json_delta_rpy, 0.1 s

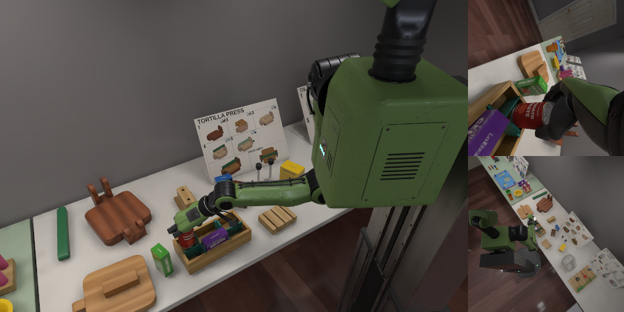R 473 -232 875, 31 -47 -83, 85 52 3, 47, tips 14 13 124, 23 75 125, 5 74 125, -10 43 56. Base. Camera 303 457 1668, 0 -81 -59, -100 3 -3

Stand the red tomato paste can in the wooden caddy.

{"arm": {"position": {"x": -0.7, "y": -0.4, "z": -1.1}, "grip": 0.33}}
